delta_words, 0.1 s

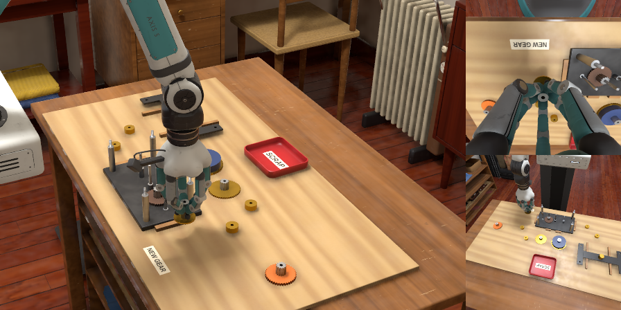R -84 887 1242, 0 100 0, 46 0 89, 11, tips 0 -13 146, 12 -5 146, 7 11 146, -9 11 146, -13 -4 146. Base. Camera 1748, 1 53 85, 100 -1 0

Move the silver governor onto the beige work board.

R right 9 down 31 near 17 tipaway 0 open 2t500522486i472513477m483476478r518473476l531507476 B500500500
